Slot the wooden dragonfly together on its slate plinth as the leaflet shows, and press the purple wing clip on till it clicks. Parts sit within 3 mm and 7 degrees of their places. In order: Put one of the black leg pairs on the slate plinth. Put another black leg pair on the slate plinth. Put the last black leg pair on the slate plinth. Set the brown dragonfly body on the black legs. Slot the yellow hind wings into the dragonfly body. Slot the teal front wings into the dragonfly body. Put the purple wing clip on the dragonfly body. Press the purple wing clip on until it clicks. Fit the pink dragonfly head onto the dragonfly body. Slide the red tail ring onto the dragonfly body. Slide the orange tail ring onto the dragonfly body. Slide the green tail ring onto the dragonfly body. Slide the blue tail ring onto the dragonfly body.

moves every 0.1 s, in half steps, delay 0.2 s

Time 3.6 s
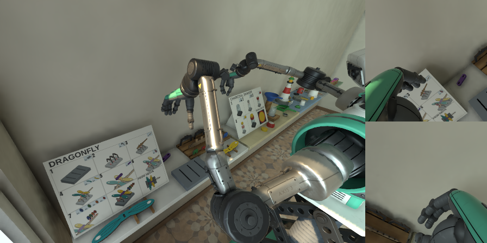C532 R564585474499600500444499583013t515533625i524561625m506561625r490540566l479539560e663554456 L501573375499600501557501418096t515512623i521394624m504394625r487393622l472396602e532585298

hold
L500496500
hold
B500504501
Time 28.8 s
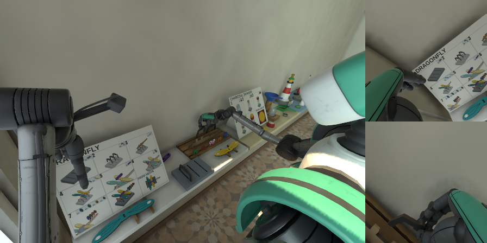C532 R536644469481597515421476556001t515538624i524555625m506555625r491541558l479541552e629618396 L442573315500600500564500423096t515512623i521394624m504394625r487393622l472396602e480584241

R484484434496462495500
R484488434494462494500r500501499l500500499
R482490433496462495500
R482494433496462495500
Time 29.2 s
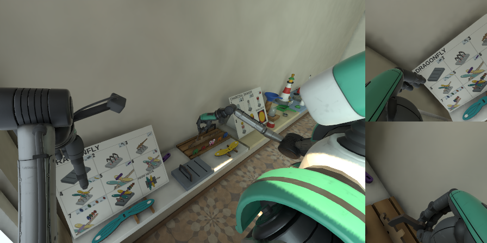C532 R533641456482598509409480536001t515538624i524555625m506555625r490542557l478542552e630618397 L442573315500600500564500423096t515512623i521394624m504394625r487393622l472396602e480584241

R482496433496462495500
R480496432496462495500
R480500432496462495500
R482502433494462494500
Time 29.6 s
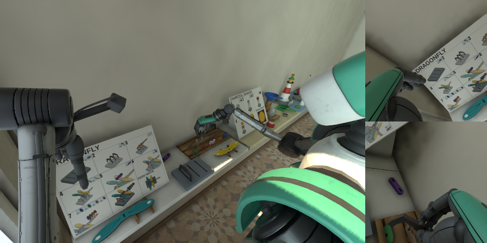C532 R530639442484599502402484511001t515538624i524555625m506555625r490542556l478541551e629617397 L442573315500600500564500423096t515512623i521394624m504394625r487393622l472396602e480584241

R481504435494462494500
R481506435496462495500
R482510433496462495500
R481512435496464495500
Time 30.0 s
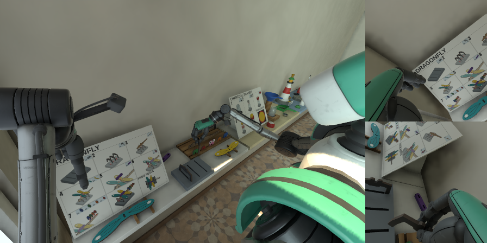C532 R526639428488599495402487484001t515538624i524555625m506555625r490542556l478541551e625616398 L442573315500600500564500423096t515512623i521394624m504394625r487393622l472396602e480584241

R480516436496464495500
R483522439496464495500
R485530444498464496500
R487536452498466496500
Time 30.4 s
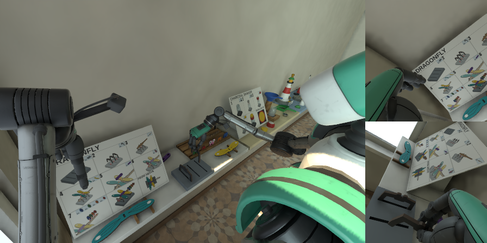C532 R521643412494599490411490455001t515538624i524555626m506555625r490542556l478541551e617616397 L442573315500600500564500423096t515512623i521394624m504394625r487393622l472396602e480584241

R491536469498472496500
R495528485498482496500
R498516496498490499500t501511497r500501500
hold
